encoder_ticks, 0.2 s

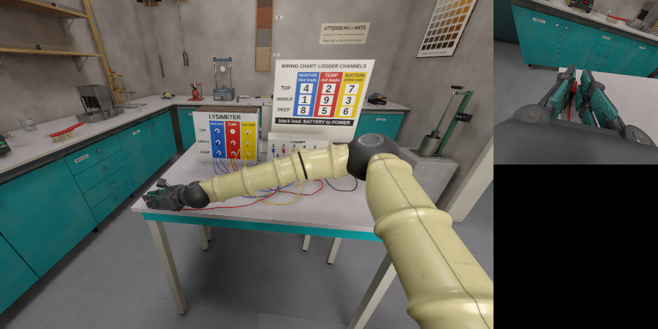R joints 106 6 70 103 13 15 96, 654 417 880, 24 91 -34, 97 -26 -1, 12. Torso joints 442. Base. Camera 141 9 1319, 88 9 -47, 10 -99 0
3257,2118,2843,3218,2193,2224,3141,12,442,0,0,2048

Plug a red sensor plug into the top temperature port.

3263,2115,2837,3216,2197,2223,3140,6,442,0,0,2048
